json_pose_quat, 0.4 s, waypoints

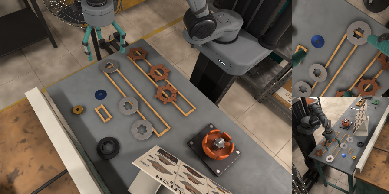R 553 -194 185, 5 3 -100, -28 -96 -4, 128. Base. Camera 787 338 752, -34 -39 -85, -79 62 3
{"arm": {"position": [0.553, -0.194, 0.185], "rotation": [0.017, -0.989, 0.144, -0.024], "gripper": 0.128}, "base": [0.000, 0.000, 0.000]}

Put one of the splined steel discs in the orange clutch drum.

{"arm": {"position": [0.554, -0.194, 0.166]}}
